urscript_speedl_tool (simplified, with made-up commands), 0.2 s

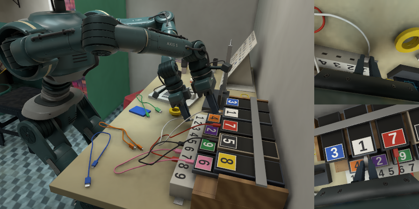R 201 364 696, 40 91 -14, -32 0 -95, 12. L 126 461 808, 39 91 -13, 31 0 95, 15. Base. Camera 503, 0 45 89, 100 -1 0

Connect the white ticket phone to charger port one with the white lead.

right: speedl(in_tool([0.017, -0.004, 0.015, 0.00, 0.00, 0.00]), a=5)
right: rq_move(254)
left: speedl(in_tool([-0.016, -0.002, 0.016, 0.00, 0.00, 0.00]), a=5)
left: rq_move(255)
set_base([0.000, 0.000, 0.00])
